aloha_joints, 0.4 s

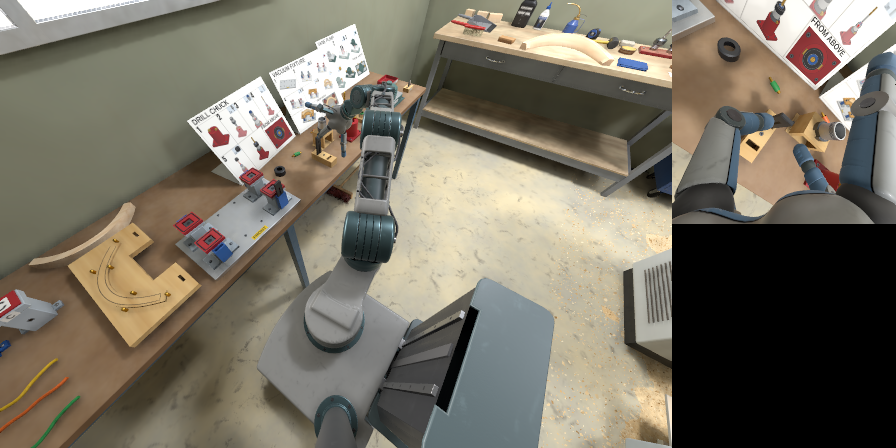R joints 83 -19 55 52 -50 39 71, 523 -584 979, 66 0 -75, -1 -100 0, 44, tips 0 -31 157, 124 0 139, 0 32 157, -124 0 138. Torso joints 584. Base. Head -55 55. Camera -18 104 1545, 33 -47 -82, -82 -57 0
[1.449, -0.333, 0.963, 0.903, -0.876, 0.682, 1.235, 0.27, 0.000, -0.031, 0.157, 0.124, 0.000, 0.139, 0.000, 0.032, 0.157, -0.124, 0.000, 0.138, 0.584, 0.000, 0.000, 0.000, -0.960, 0.963]

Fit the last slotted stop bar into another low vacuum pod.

[1.429, -0.326, 0.992, 0.885, -0.855, 0.667, 1.223, 0.27, 0.000, -0.031, 0.156, 0.124, 0.000, 0.138, 0.000, 0.032, 0.157, -0.124, 0.000, 0.139, 0.584, 0.000, 0.000, 0.000, -0.960, 0.963]
